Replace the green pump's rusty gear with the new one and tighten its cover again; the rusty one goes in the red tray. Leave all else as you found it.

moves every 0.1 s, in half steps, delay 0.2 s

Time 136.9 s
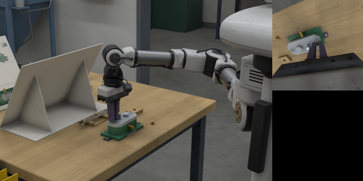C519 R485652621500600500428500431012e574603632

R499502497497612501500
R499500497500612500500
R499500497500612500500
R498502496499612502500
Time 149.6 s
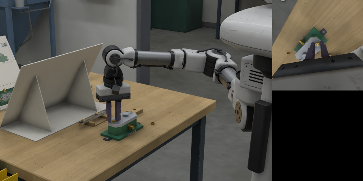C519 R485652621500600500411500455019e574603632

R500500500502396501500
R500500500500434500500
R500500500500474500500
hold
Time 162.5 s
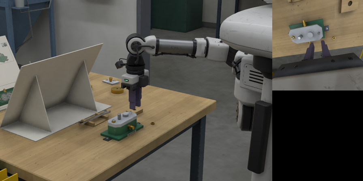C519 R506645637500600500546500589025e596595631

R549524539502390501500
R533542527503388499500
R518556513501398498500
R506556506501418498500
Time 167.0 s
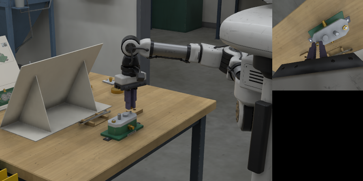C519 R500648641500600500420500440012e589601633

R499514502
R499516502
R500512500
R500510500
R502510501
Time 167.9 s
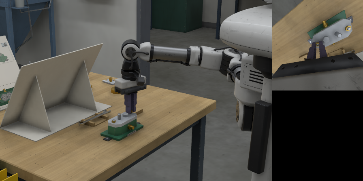C519 R500652641500600500420500440012e589602633

R499502502500610500500
R499502502500612500500
R499502502500612500500
R499502502500612500500
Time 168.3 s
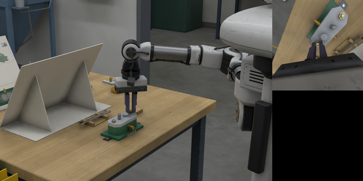C519 R500652641500600500401500486012e589601633

R499502502500612500500e498492499
R499502502500612500500
R499502502500612500500
R499502502500612500500
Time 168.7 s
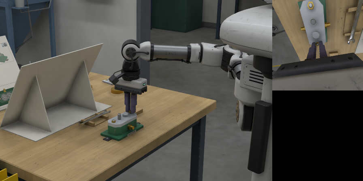C519 R500652641500600500421500561012e590598632

R499502502500612500500
R499502502500612500500
R497502501500612500500
R497504501500612500500e501492498
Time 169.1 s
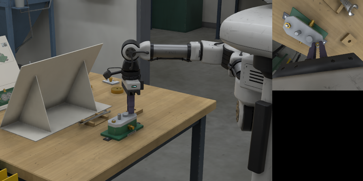C519 R500652641500600500489500599012e590596632

R499502502499612502500
R499502502499612502500
R499504502500612500500
R497504501498612499500
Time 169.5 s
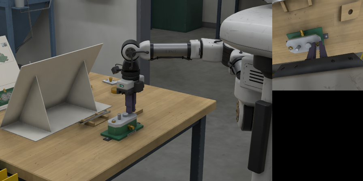C519 R500652641500600500564500577012e590593631

R497504501498612499500
R499504502500612500500
R499504502500612500500
R499504502500612500500
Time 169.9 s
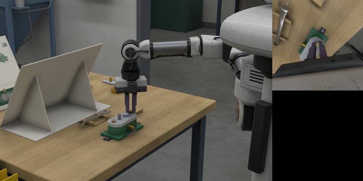C519 R500652641500600500600500507012e589589630

R499504502500612500500
R499504502500606500500
R499504502500568500500
R499504502500526500500
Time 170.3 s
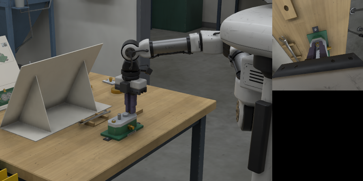C519 R500652641500600500574500433012e589583629

hold
hold
R499504502500500500510
R499504502500500500507
hold
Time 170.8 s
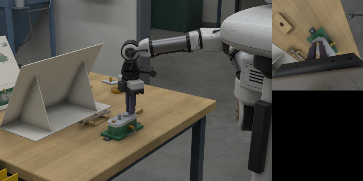C519 R500652641500600500551500414012e588581628

hold
R498498499500476500500
R500498500500434500500
R500500500500402500500e505530510
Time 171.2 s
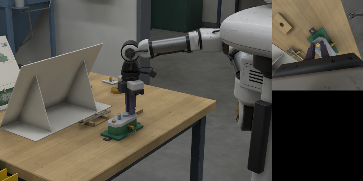C519 R500653641500600500551500414019e588581628

R500500500500390500500
R500500500500388500500
R500500500502388501500
R500500500502390501500
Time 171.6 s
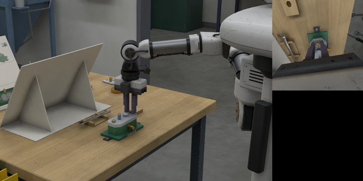C519 R500653641500600500591500458019e589586630

R500498500500390500500
R500500500500388500500
R500500500500388500500
R501500498500388500500
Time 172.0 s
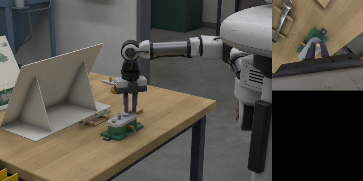C519 R500652641500600500593500536019e589590631

R501500498500390500500
R500500500502390501500
R500500500502388501500
R501500498500388500500
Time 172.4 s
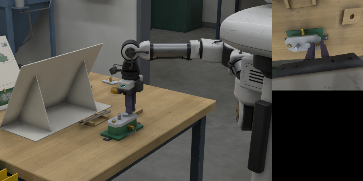C519 R500652641500600500538500592019e589594632

R501500498500388500500
R499498502500388500500
R500500500500388500500
R500500500500390500500
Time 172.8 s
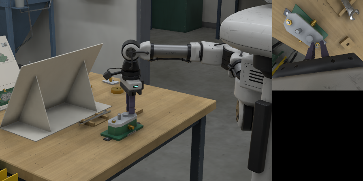C519 R500652641500600500460500592019e590597632

R500500500502390501500
R500500500502388501500
R500500500502388501500
R500500500500390500500
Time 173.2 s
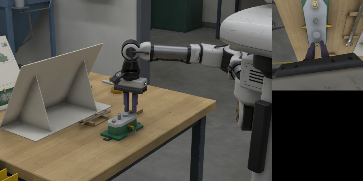C519 R500652641500600500406500535019e590600633

R500500500501390498500
R500500500503388499500
R500498500502388501500
R501498498500412500500
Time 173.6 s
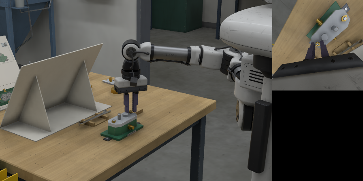C519 R500652641500600500410500456019e589602633

R500500500500456500500
hold
hold
R500500500500500500481
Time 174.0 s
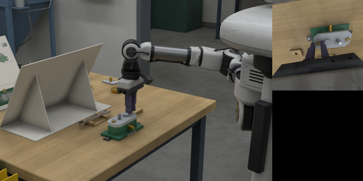C519 R500652641500600500450500413019e589603633

hold
hold
hold
hold
hold
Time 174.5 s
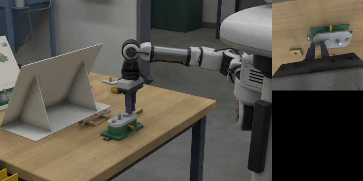C519 R500652641499600500451500413019e589603633

R500500500500526500500
R500500500498568499500
R500500500498598499500e500500500
R500500500498608499500
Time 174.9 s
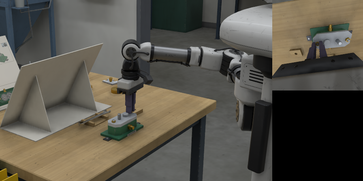C519 R500652641499600500445500416012e589603633

R500500500498610499500
R500500500500612500500
R500500500500612500500
R498500499499612502500
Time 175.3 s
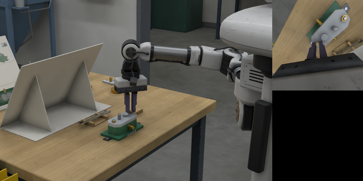C519 R500652641500600500403500476012e589602633

R498500499499610502500
R498500499499610502500
R497500501499612502500
R497500501499612502500
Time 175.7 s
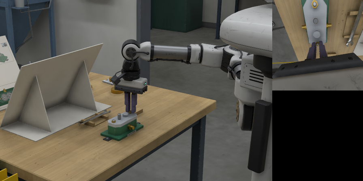C519 R500652641500600500415500553012e590599633

R497500501499610502500
R496500500500610500500
R495500501500612500500
R496500502499612502500e501494498
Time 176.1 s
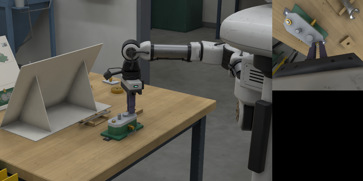C519 R500652641500600500480500598012e590596632

R496500502499612502500
R496500502500610500500
R496500502500610500500
R496500502502612501500
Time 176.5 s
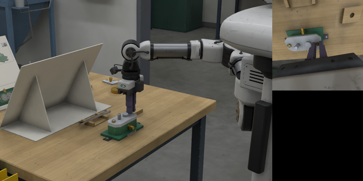C519 R500652641501600500557500582012e590594631

R498500503502612501500
R498500503500612500500
R498500503500612500500
R498500503500610500500
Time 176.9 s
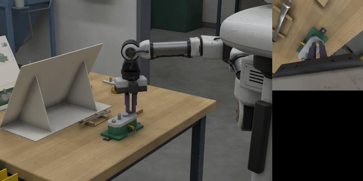C519 R500652641500600500599500516012e589589631

R498500503500610500500
R498500503500612500500e497480493
R500500504500588500500
R501500503500544500500
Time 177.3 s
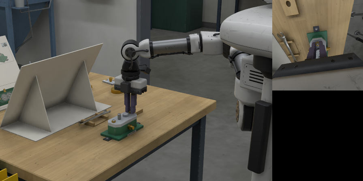C519 R500652641500600500580500440012e589584629

hold
hold
R501500503500500500510
R501500503500500500507
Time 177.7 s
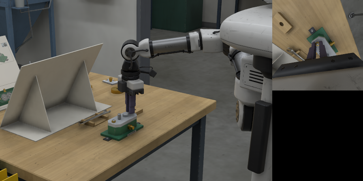C519 R500652641500600500551500414012e589582628

hold
hold
R500500500500492500500
R499500497500454500500
R499500497500414500500
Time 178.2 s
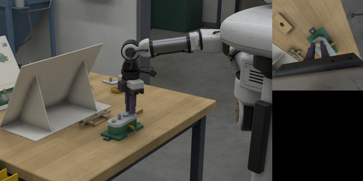C519 R500652642500600500550500414019e589582628

R500502500502394501500
R502500501502390501500
R500500500500388500500
R500500500501388498500
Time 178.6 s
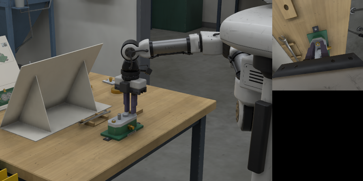C519 R500652641500600500586500449019e589586629

R500500500502390501500
R500500500502390501500
R500500500500388500500
R498500499500388500500
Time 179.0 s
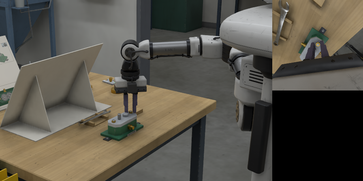C519 R500652641500600500596500527019e589590631

R501500498502388501500
R501500498502390501500
R500500500500390500500
R498500499500388500500
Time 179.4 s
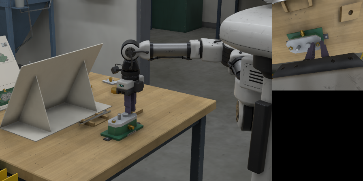C519 R500652641500600500547500588019e590594632

R502500497500388500500
R500500500500388500500
R500500500501388498500
R500502500502388501500
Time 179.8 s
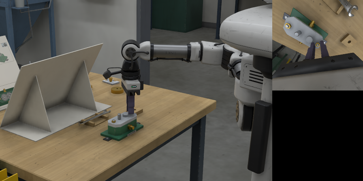C519 R500652641500600500469500595019e590597632

R500500500502390501500
R500500500500390500500
R498500499500388500500
R500500500500388500500
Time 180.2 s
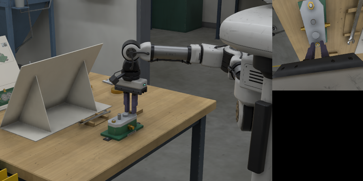C519 R500652641499600500410499544019e590600633

R502500501502390501500
R500500500502390501500
R500500500501388498500
R499500497501396498500
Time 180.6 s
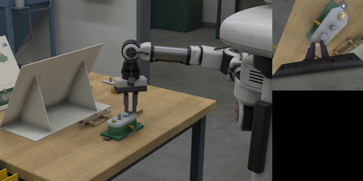C519 R500652641499600500406499465019e590602633

R500500500500434500500
R500500500500474500500
hold
R500500500500500500481
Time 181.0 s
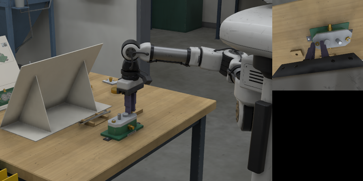C519 R500652641500600500449500414019e589603633

hold
hold
hold
hold
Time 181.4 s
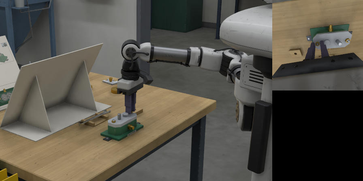C519 R500652641500600500451500413019e589603633

hold
R500500500500508500500
R500500500500546500500
R500500500500586500500
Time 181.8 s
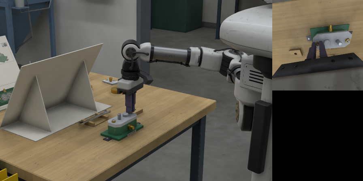C519 R500652641500600500451500413012e589603633

R500500500500606500500e500498500
R500500500500610500500
R500500500498610499500
R498500499498610499500
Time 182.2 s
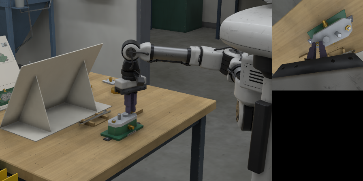C519 R500652641500600500414500448012e589603633

R498500499500612500500
R498500499499612502500
R498500499499610502500
R498500499500610500500
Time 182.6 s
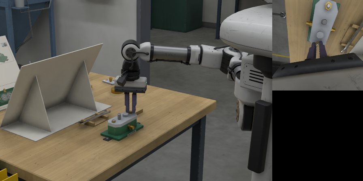C519 R500652641500600500403500526012e589600633

R498500499500612500500
R497500498499612502500
R496500500499610502500
R496500500499610502500e498494499
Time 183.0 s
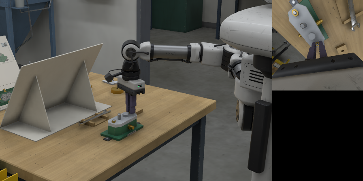C519 R500652641501600500452500588012e590598632

R496500500499612502500
R497500501500612500500
R497500501500610500500
R497500501499610502500
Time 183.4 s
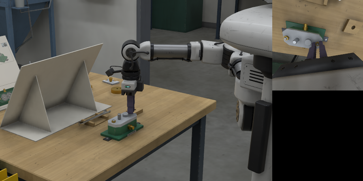C519 R500652641501600500530500595012e590595632

R497500501499612502500
R497500501500612500500
R497500501500612500500
R497500501500612500500
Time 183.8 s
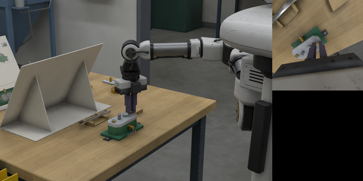C519 R500652641500600500589500545012e590591631

R499502502500610500500
R499502502500610500500e500486496
R499502502500612500500
R499502502499604502500
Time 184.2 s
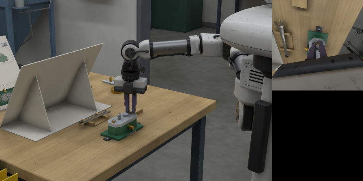C519 R500652641500600500594500467012e589587630

R499500502500566500500
R500500500500526500500
hold
hold
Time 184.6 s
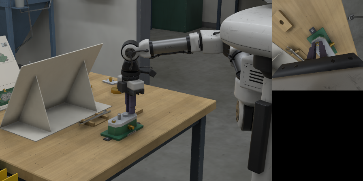C519 R500652641500600500552500415012e589583629

R500500500500500500510
R500500500500500500507
hold
hold
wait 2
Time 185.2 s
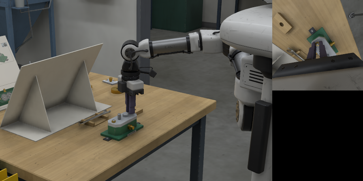C519 R500652641500600500550500414015e589583629

R500500500500492500500
R500500500500454500500
R500500500500414500500
R500502500500394500500
